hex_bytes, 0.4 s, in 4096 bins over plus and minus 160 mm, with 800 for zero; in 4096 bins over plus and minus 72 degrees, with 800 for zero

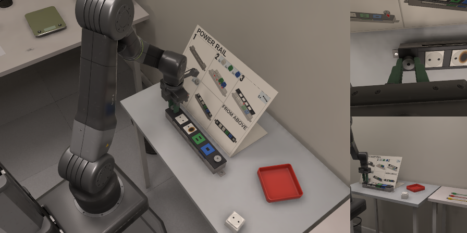R -2 942 764, 0 100 0, 58 0 -81, 22. Camera 1005, 0 80 61, 100 0 0

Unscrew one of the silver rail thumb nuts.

7FC8027FC7FF80166DABB
